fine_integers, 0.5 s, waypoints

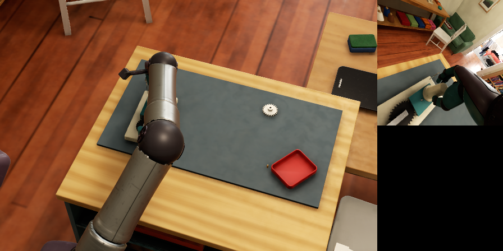R 680 97 122, -2 -1 -100, 85 52 -2, 35, tips 15 22 124, 24 71 125, 6 72 125, -10 40 62, -21 39 56. Base. Camera -436 -429 1555, 57 21 -80, 35 -94 0
67971,9691,12195,-15314,-27298,239,3472,1532,2195,12421,2376,7145,12484,617,7188,12473,-966,4042,6160,-2137,3885,5647,0,0,0

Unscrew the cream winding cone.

68165,9536,12573,-27307,-15471,-16,3442,1560,2208,12415,2375,7159,12482,612,7147,12466,-968,4084,6508,-2115,3878,6003,-10,10,-3
